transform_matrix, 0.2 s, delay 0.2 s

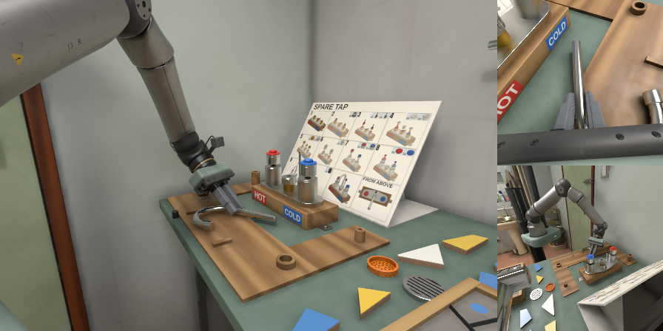R 590 60 26, 1 -70 -72, -100 -4 3, 15. Base. Camera 76 -345 285, 80 56 -23, 56 -82 -4
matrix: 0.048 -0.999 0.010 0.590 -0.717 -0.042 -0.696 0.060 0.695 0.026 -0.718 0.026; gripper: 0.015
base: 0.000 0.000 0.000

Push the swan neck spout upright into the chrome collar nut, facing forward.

matrix: 0.048 -0.999 0.010 0.590 -0.718 -0.042 -0.695 0.060 0.695 0.026 -0.719 0.048; gripper: 0.008
